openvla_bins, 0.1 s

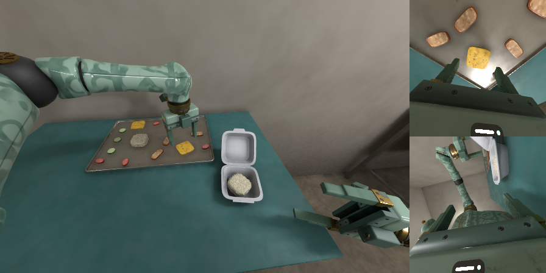R 229 142 290, -96 -18 19, -1 75 66, 110. L -78 6 506, 0 76 66, 85 -35 40, 80. Base. Head 17 41. Camera 400, 0 -75 -66

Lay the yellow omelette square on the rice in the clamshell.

128 128 128 128 128 128 255 127 136 136 130 128 128 168 128 128 128 128 128
